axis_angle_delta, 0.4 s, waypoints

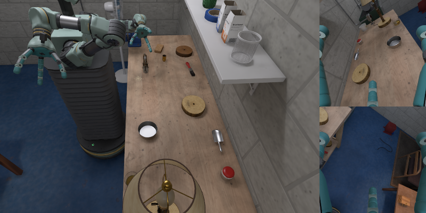R 49 -549 532, 2 -85 -52, -100 -2 0, 142, tips 0 -82 147, 71 41 147, -71 41 147. L 445 -38 361, 9 -99 -13, -100 -8 -3, 142, tips 0 82 147, 71 -41 147, -71 -41 147. Camera 432 -1127 1005, 8 64 -76, 100 -9 3

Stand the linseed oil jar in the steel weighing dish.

right position: 0.0 0.0 3.4; rotation: -0.86 -0.30 0.41 0.1
left position: 0.1 0.0 3.4; rotation: -0.54 -0.80 0.27 0.1
